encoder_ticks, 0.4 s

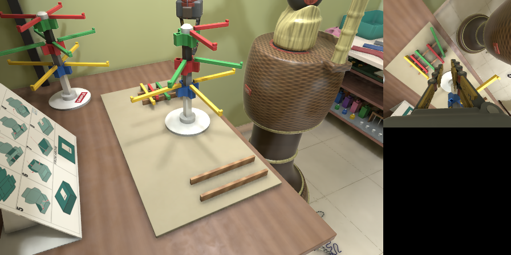R joints 13 4 24 119 1 33 -78, 435 -91 231, -1 1 -100, -90 44 1, 22. Torso joints 261. Base. Camera 685 897 634, -20 -76 -62, -97 25 0
2200,2090,2322,3406,2063,2426,1157,22,261,0,0,2048

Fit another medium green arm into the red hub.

2284,2222,2365,3358,2061,2294,864,23,261,0,0,2048
